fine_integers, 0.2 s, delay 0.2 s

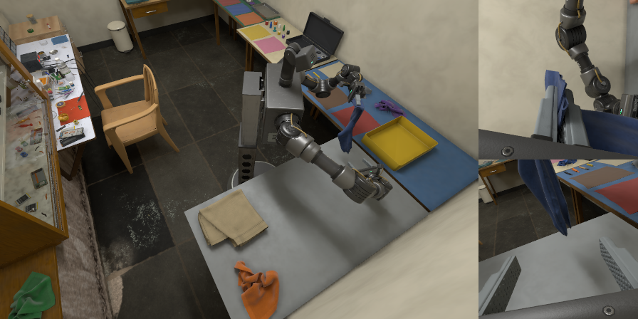R 528 -182 920, -30 92 -26, 95 31 0, 88. L 447 -13 1205, -11 -99 0, 0 0 -100, 4. Base. Camera -115 -977 2038, -3 56 -83, 100 7 1
52803,-18166,91981,-11274,-15612,-8630,8791,44700,-1264,120521,-1234,-21681,21667,431,0,0,0

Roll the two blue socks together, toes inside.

53225,-16340,92600,-11053,-16405,-8032,8791,44715,-1252,120518,-1216,-21674,21659,406,1,0,4
